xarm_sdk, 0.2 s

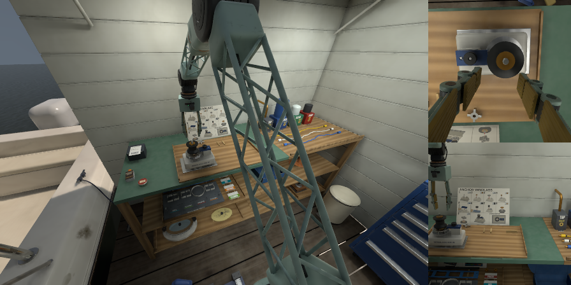R 885 46 256, 0 0 -100, 16 99 0, 68. Base. Camera 63 181 722, 79 -27 -55, -33 -94 0
arm.set_servo_cartesian([885.3, 46.4, 255.6, 180.0, 0.2, 170.6])
arm.set_gripper_position(330)
base.move(0.0, 0.0, 0.0)

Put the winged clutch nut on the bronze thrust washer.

arm.set_servo_cartesian([928.6, 26.5, 240.4, 180.0, 0.1, 178.9])
base.move(-0.2, 0.0, 0.0)
